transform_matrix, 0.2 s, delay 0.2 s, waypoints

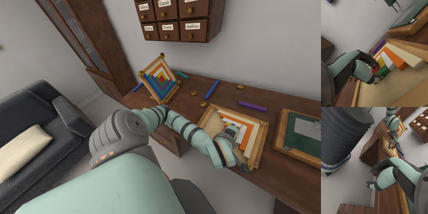R 399 -306 76, 0 0 -100, 0 100 0, 26, tips 13 20 104, 20 59 105, 6 59 105. L 459 155 33, 34 12 -93, -88 -32 -36, 26, tips 13 -20 104, 20 -58 105, 5 -59 105. Base. Head 60 41. Camera 167 72 521, 20 65 -73, 84 -50 -21
right matrix: -1.000 -0.003 -0.003 0.399 -0.003 1.000 0.002 -0.306 0.003 0.002 -1.000 0.076; gripper: 0.026; thumb: 0.013 0.020 0.104; index: 0.020 0.059 0.105; middle: 0.006 0.059 0.105
left matrix: 0.342 -0.876 0.340 0.459 -0.940 -0.318 0.124 0.155 -0.001 -0.362 -0.932 0.033; gripper: 0.026; thumb: 0.013 -0.020 0.104; index: 0.020 -0.058 0.105; middle: 0.005 -0.059 0.105
base: 0.000 0.000 0.000
head: 1.050 0.722

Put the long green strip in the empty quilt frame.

right matrix: -1.000 0.000 -0.001 0.399 0.000 1.000 0.005 -0.305 0.001 0.005 -1.000 0.076; gripper: 0.025; thumb: 0.012 0.021 0.104; index: 0.020 0.058 0.105; middle: 0.006 0.058 0.105
left matrix: 0.342 -0.879 0.333 0.458 -0.940 -0.320 0.121 0.154 0.001 -0.355 -0.935 0.032; thumb: 0.012 -0.020 0.104
base: 0.000 0.001 0.000
head: 1.047 0.722
